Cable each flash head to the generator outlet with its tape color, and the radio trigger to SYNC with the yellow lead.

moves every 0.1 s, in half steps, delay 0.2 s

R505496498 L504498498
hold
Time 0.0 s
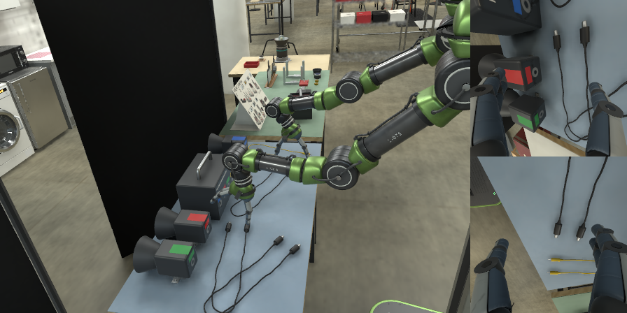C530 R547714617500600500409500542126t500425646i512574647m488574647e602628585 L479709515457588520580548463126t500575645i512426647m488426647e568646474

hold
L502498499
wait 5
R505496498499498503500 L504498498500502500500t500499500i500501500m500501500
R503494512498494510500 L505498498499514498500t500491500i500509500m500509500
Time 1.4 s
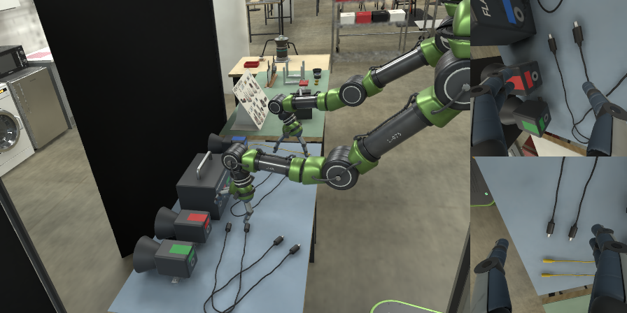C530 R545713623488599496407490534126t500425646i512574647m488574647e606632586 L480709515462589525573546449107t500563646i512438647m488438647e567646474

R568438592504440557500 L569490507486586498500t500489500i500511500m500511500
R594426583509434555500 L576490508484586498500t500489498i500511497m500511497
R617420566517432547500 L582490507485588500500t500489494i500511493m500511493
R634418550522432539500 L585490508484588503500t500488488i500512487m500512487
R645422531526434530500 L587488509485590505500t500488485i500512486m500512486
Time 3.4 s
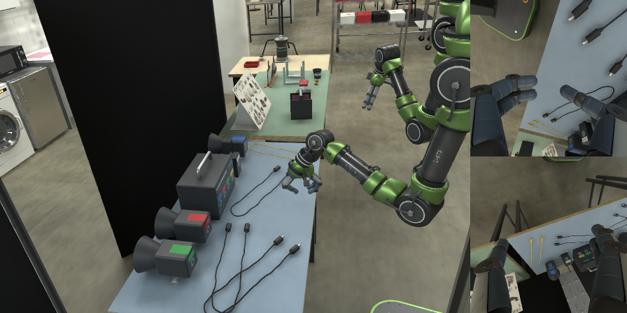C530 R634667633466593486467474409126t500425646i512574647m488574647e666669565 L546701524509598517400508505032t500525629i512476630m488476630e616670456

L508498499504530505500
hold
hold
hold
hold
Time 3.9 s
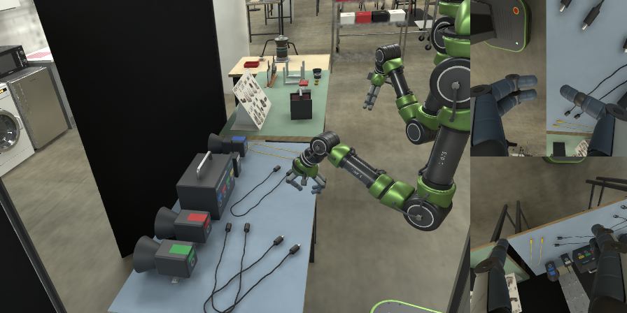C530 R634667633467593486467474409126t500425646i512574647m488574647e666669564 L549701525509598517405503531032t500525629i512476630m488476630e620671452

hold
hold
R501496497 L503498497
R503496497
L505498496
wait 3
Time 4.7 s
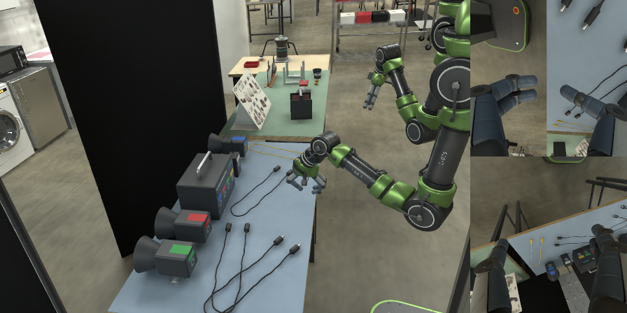C530 R635667633466593486467474409126t500425646i512574647m488574647e666669565 L550701524509598517405503531032t500525629i512476630m488476630e621671451

hold
B502500501
B510499505
L499500498 B521497510
B531496514
R489504505499500498500 L491504504499500498500 B540495518
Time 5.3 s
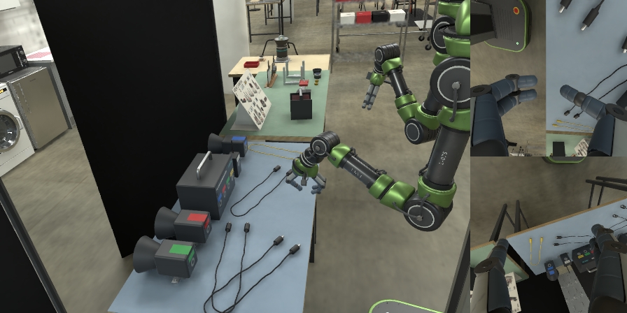C530 R632667634466593486468474409126t500425646i512574647m488574647e665669565 L548700524508598518405502530032t500525629i512476630m488476630e620671452

L491504504 B547494522
R494500500 B553494525
B555494526
B556494527
B554494526
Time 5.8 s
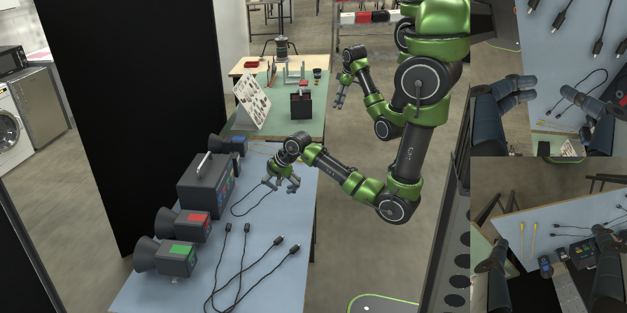C530 R595667645468593482476474407126t500425646i512574647m488574647e633669579 L521701528507598518403503522032t500525629i512476630m488476630e598671462

L505498494 B551494524
B545495521
R505498496 B537496518
B528497514
B518497509
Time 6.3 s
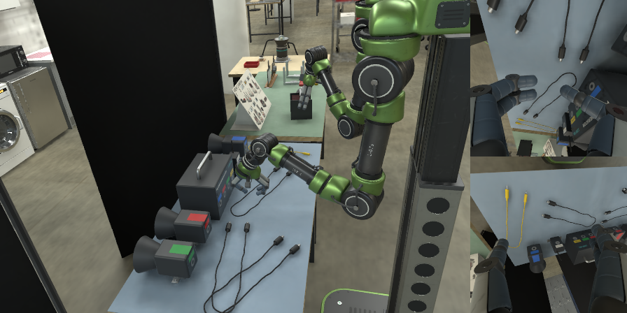C530 R561667651470593480483474405126t500425646i512574647m488574647e608669588 L497701528506598518401504514032t500525629i512476630m488476630e582671468

hold
hold
hold
hold
hold
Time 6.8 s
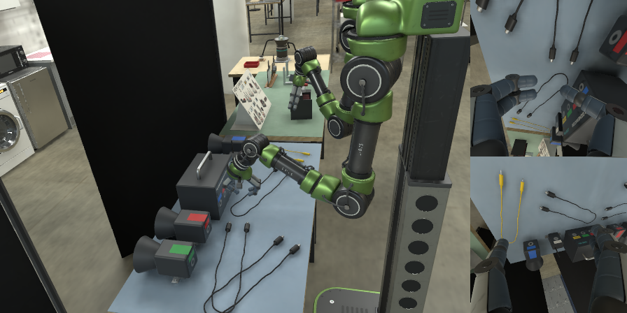C530 R554667651470593479485474405126t500425646i512574647m488574647e598669590 L492701528505598519401503512032t500525629i512476630m488476630e576671470

hold
hold
hold
hold
hold
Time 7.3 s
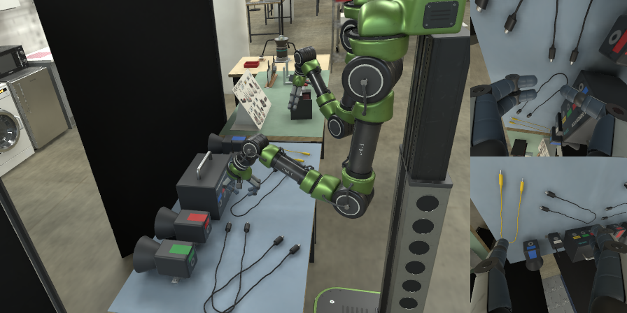C530 R553667652470593479485474405126t500425646i512574647m488574647e598669591 L491701528506598519401503512032t500525629i512476630m488476630e575671471

hold
hold
hold
hold
R502508498e500510500 L502510498e500510500
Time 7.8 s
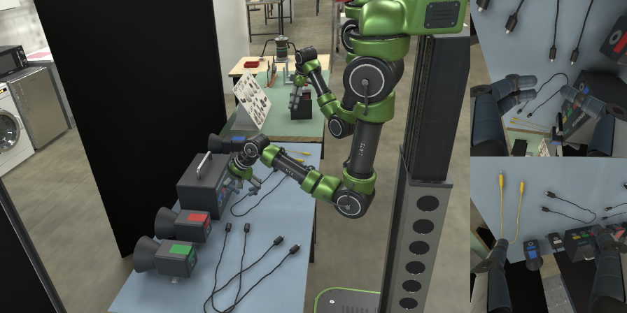C530 R553667651470593479485474405126t500425646i512574647m488574647e598669591 L492701528505598519401503512032t500525629i512476630m488476630e575671471

R503524497e500526500 L503526497e500526500
R503542497e500542500 L503542497e500542500
R503548497e498550502 L502548498e498550500
R502542498e498544502 L502540498e498546500
L502524498
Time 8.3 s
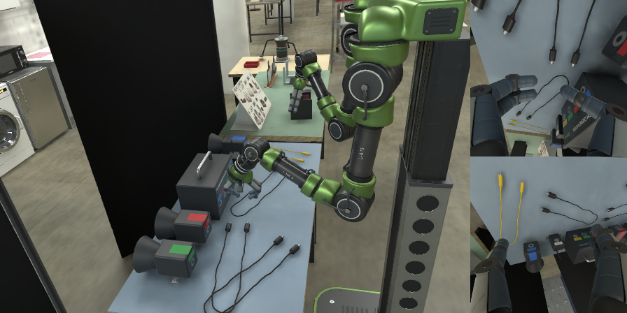C530 R553673651470593479485474405126t500425646i512574647m488574647e598675590 L492707528506598519401503512032t500525629i512476630m488476630e575676470

hold
L502502500
hold
hold
hold
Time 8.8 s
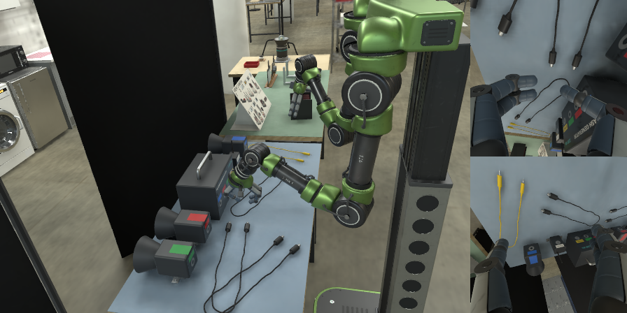C530 R553676651470593479485474405126t500425646i512574647m488574647e598678591 L492710528506598519401503512032t500525629i512476630m488476630e575680470

hold
L500526498
L498554498
L496584499500498500500
L494600499
L496598499
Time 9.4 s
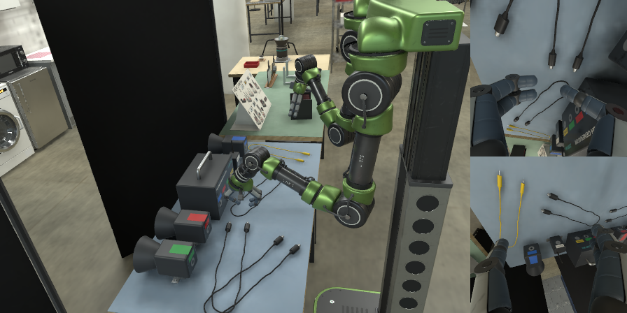C530 R553676651470593479485474405126t500425646i512574647m488574647e598678591 L491715528506598519401503512032t500525629i512476630m488476630e576680470

L498586498
L500554498
hold
L502508498
hold
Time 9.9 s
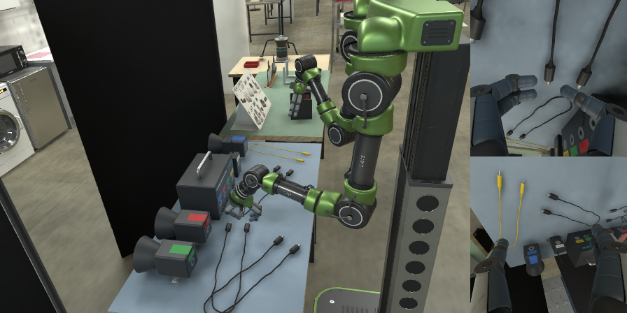C530 R553676651470593479485474405126t500425646i512574647m488574647e598678591 L490732528506598519401504511032t500525629i512476630m488476630e577680469

hold
hold
L503516503
L504532509500502500500
L505550511
L504558509
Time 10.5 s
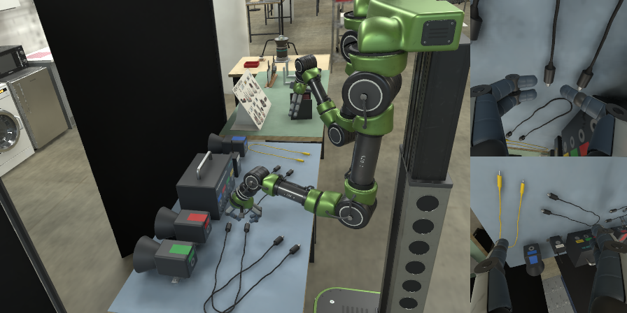C530 R553676651470593479485474405126t500425646i512574647m488574647e598678591 L490734529505598519401503511032t500525629i512476630m488476630e577680469

L503558505
L501552504
L500542502
L502532500
hold
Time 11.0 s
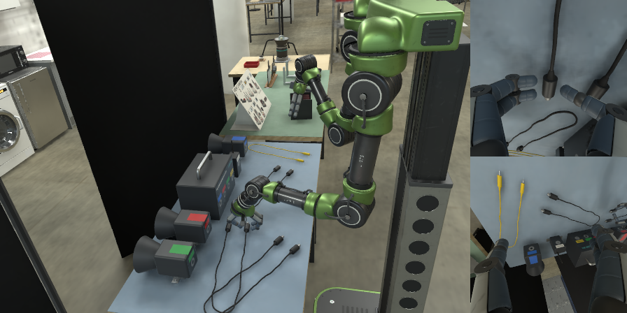C530 R553676651470593479485474405126t500425646i512574647m488574647e598678591 L491745531506598518401504512032t500525629i512476630m488476630e576680470

L502508498
Lt500501501
hold
hold
Lt500496501i500504500m500505500
hold
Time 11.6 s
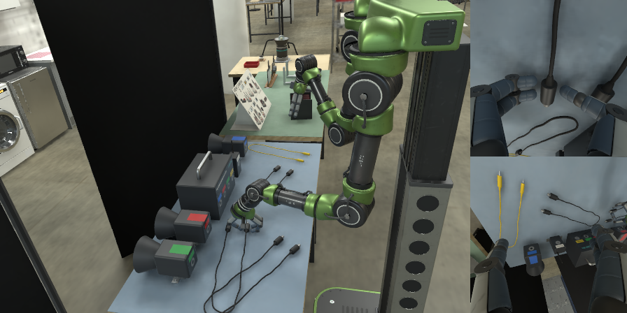C530 R553676651470593479485474405126t500425646i512574647m488574647e598678590 L490748531505598519401503512031t500524628i512476630m488476630e576680470

L505508495i500504501
Lt500496501i500504501m500505500
Lt500496501i500504501m500505500
L505504495t500496501i500504501m500505500
L505490495500496498500t500501501i500505501m500499500
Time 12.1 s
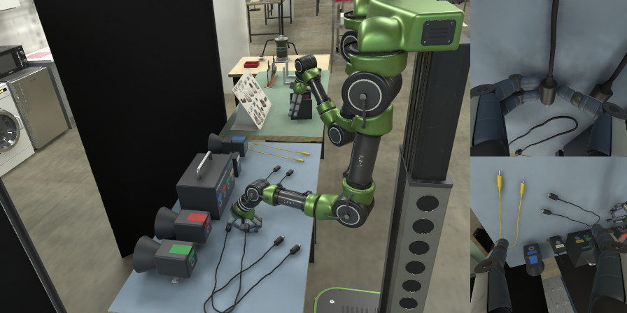C530 R553676651470593479485474405126t500425646i512574647m488574647e598678591 L490748531505598519401503512021t500519629i512481630m488482630e576680470

L502470491500490498500t500496498i500503499m500503498
L496446474500472498500t500486491i500509494m500511494
L487424450500454500500t500478484i500514490m500517490
L477422415500436500500t500484489i500512493m500513493
L466428387500424500500t500484490i500513493m500515493
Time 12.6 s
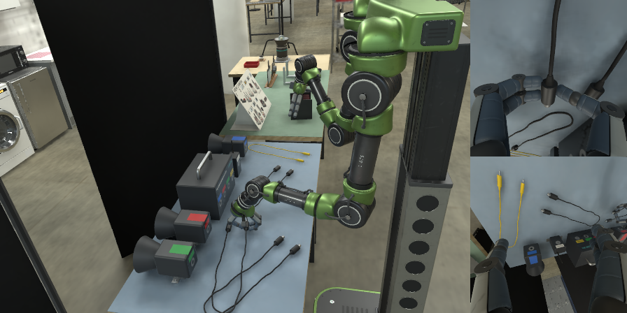C530 R553676651470593479485474405126t500425646i512574647m488574647e598678591 L490743529504598519400504503016t500517628i512483630m488484630e576680470

L458444368500418498500t500483489i500515492m500517492
L450458360500418498500t500481487i500517491m500518490
L445472357500418498500t500480486i500518490m500519490
L439484356500418500500
L433496359500418500500
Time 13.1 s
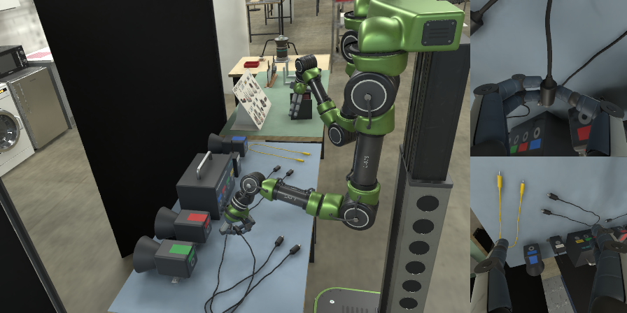C530 R553676651470593479485474405126t500425646i512574647m488574647e598678591 L482730505495598519412505452015t500516627i512484630m488484630e579680468

L428506365500418500500
L424518384500422500500
L426526408498428500500
L433530441498442500500
L448528469498458500500
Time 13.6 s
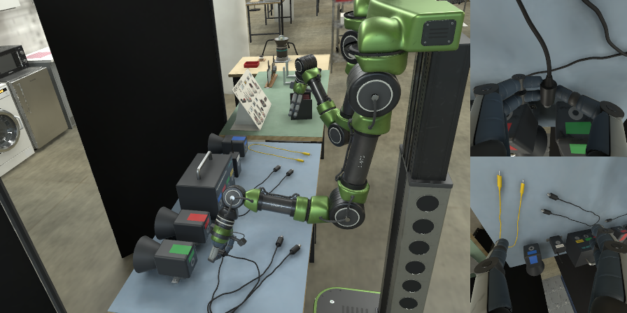C530 R553676651470593479485474405126t500425646i512574647m488574647e598678591 L467731479485598515453506412015t500516627i512484629m488484630e570679469

L468520487498476500500
L485510495t500481488i500517491m500518490
L498502498500496500500t500485491i500514493m500515492
Lt500486493i500513494m500514494
Lm500514493
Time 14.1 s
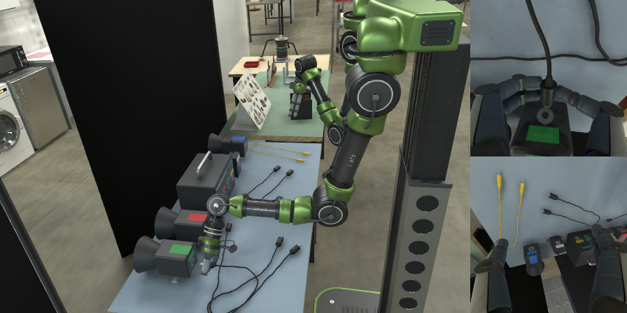C530 R553676651470593479485474405126t500425646i512574647m488574647e598678590 L458736473482598510475505403015t500516627i512484630m488484630e558677471

Lt500486492i500513493
hold
hold
L500500500
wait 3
L492494502500502498500
L482490504500504498500
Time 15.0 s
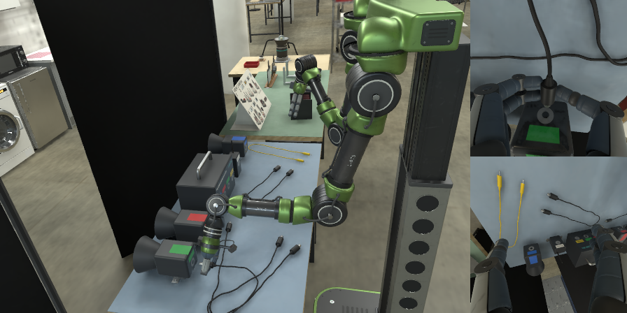C530 R553676651470593479485474405126t500425646i512574647m488574647e598678590 L458736473482598510475505403015t500516628i512484630m488484630e557677471

L479490505
L479492505
L482496504500502500500
L484498504
L486498503
